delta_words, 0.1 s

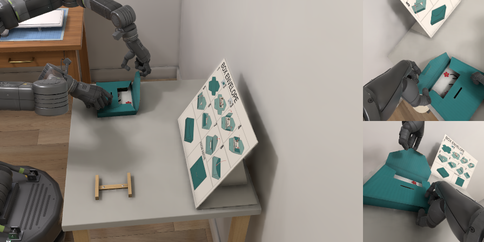R -259 1025 1287, 31 94 13, 95 -30 -14, 21, tips 16 22 106, 17 73 108, 6 43 74, -10 40 66, -22 39 60. L -145 945 1397, -30 95 -5, -93 -28 23, 21, tips 16 -22 106, 17 -72 108, 6 -43 74, -10 -40 66, -21 -39 59. Base. Camera 1042, 3 64 76, 100 -4 0

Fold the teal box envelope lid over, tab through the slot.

R down 2 tipaway 0 open 1t500500500i499501502m500501500r500500500l500500500 L left 27 up 3 near 3 tipnear 2 cw 3 tipright 1 close 1t501500500i500501500m500500499r500500500l500500500 B500500500
